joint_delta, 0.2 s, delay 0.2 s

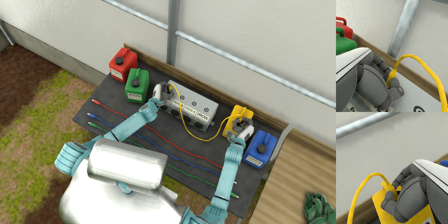R joints 23 11 -12 86 2 -29 85, 647 -195 980, 67 63 -40, 70 -71 6, 0, tips 21 38 105, 19 59 108, 6 45 62. L joints 25 11 -25 81 -28 -38 120, 647 173 939, 74 -50 -46, -58 -81 -4, 0, tips 23 -38 103, 19 -58 107, 6 -45 62. Torso joints 379. Base. Camera -94 -188 2305, 40 21 -89, 50 -86 3

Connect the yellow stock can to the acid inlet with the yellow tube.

R503500501501502480500500t500499500i500499500m500500501 L499504480473457512544500t498477485i505526480m500500500 B500500500
